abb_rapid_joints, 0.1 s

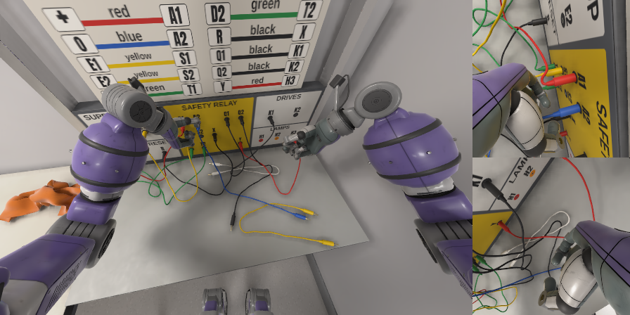R joints 49 42 -18 111 81 -97 112, 436 -130 1023, -15 92 -36, 29 -31 -91, 11, tips 17 29 106, 18 66 108, 6 43 74, -10 40 66. L joints 47 25 -16 118 41 -102 157, 520 124 1016, 60 -69 -41, 9 -44 89, 13, tips 17 -27 108, 17 -66 108, 6 -44 73, -10 -41 65. Torso joints 479. Base. Head 0 52. Camera 137 0 1362, 62 0 -79, 0 -100 0
T_ROB_R: MoveAbsJ [49.1,41.9,-17.6,110.9,80.9,-97.4,112.4], vmax, fine, tool0;
T_ROB_R: g_MoveTo 11.1;
T_ROB_R: Set_thumb [17.1,28.6,106.2];
T_ROB_R: Set_index [17.7,66.0,107.9];
T_ROB_R: Set_middle [6.4,43.2,73.7];
T_ROB_R: Set_ring [-9.8,40.3,65.7];
T_ROB_L: MoveAbsJ [47.1,24.7,-16.0,117.9,40.8,-102.0,157.0], vmax, fine, tool0;
T_ROB_L: g_MoveTo 12.6;
T_ROB_L: Set_thumb [17.3,-27.5,107.9];
T_ROB_L: Set_index [17.4,-66.4,107.5];
T_ROB_L: Set_middle [5.9,-43.8,73.2];
T_ROB_L: Set_ring [-10.2,-40.7,64.6];
Set_torso [479.1];
Set_base [0.0,0.0,0.0];
Set_head [0.0,52.0];

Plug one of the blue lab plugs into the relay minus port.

T_ROB_R: MoveAbsJ [46.7,43.5,-20.0,115.5,77.5,-95.3,98.8], vmax, fine, tool0;
T_ROB_R: g_MoveTo 11.0;
T_ROB_R: Set_thumb [17.1,28.6,106.5];
T_ROB_R: Set_middle [6.4,43.6,73.5];
T_ROB_R: Set_ring [-9.9,40.3,65.8];
T_ROB_L: MoveAbsJ [44.8,25.2,-14.2,123.2,42.7,-104.2,158.4], vmax, fine, tool0;
T_ROB_L: g_MoveTo 12.1;
T_ROB_L: Set_thumb [17.6,-27.8,106.8];
T_ROB_L: Set_index [17.4,-66.3,107.5];
T_ROB_L: Set_middle [5.7,-43.9,73.5];
T_ROB_L: Set_ring [-10.2,-40.6,65.8];
